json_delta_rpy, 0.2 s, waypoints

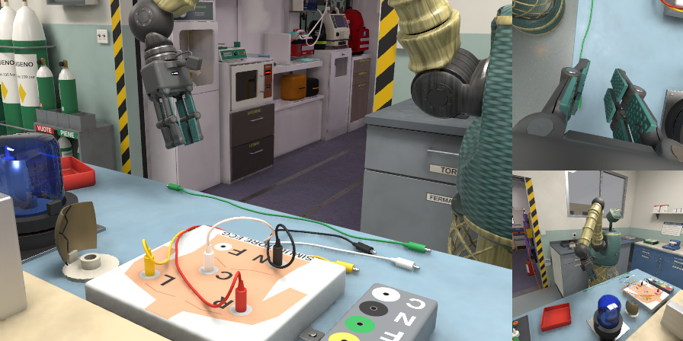R 547 -584 130, 6 37 -93, 99 -14 1, 32. Base. Camera 1273 105 360, -78 -55 -29, -58 82 0

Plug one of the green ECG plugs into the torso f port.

{"arm": {"position": {"x": -13.4, "y": -12.5, "z": -21.4}, "rotation": {"roll": -8.0, "pitch": 1.4, "yaw": 4.9}}, "base": {"forward": 0.1, "left": 0.0, "turn_left": 0.0}}
